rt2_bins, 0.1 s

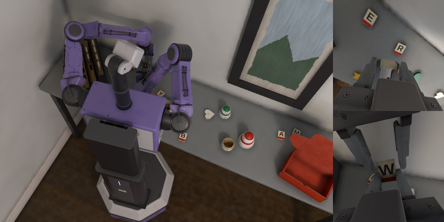R 457 39 131, 91 25 -34, 26 -96 0, 35. L 473 43 161, -1 0 -100, 26 -97 0, 53. Base. Camera -561 -323 1595, 47 10 -88, 25 -97 2

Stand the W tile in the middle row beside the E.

0 128 128 128 128 128 128 187 128 128 128 128 128 128 220 128 128 128
